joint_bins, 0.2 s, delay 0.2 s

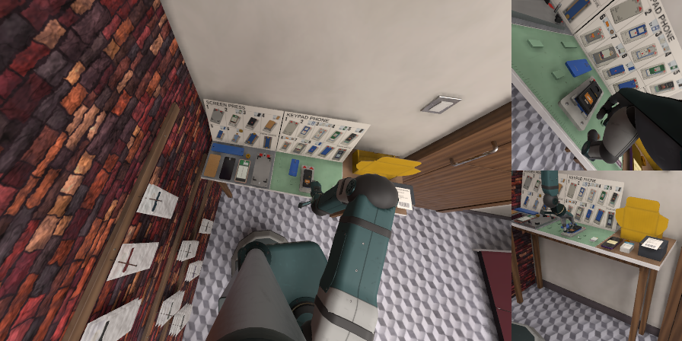R joints -62 75 106 -42 -20, 290 439 42, 23 0 -97, 21 98 4, 14, tips 18 26 106, 17 67 107, 6 43 74. Torso joints 882. Base. Head 85 69. Camera -55 229 988, 3 36 -93, 100 -8 0

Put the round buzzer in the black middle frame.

130 135 120 131 127 37 128 128 128 128 128 128 128 128 128 128 128 128 128 128 128
